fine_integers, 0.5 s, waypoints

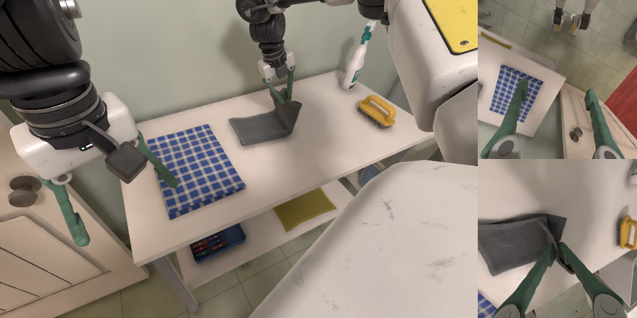R 585 -637 970, -14 -32 -94, -39 -85 35, 5. L 430 -56 1118, 0 0 -100, 0 100 0, 124. Camera 185 -53 1418, 49 -46 -74, -68 -73 0
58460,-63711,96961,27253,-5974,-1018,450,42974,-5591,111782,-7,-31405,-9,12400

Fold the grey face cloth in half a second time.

62795,-54215,96357,26657,-5828,-1237,414,42967,-5627,111768,6,-31406,4,12400
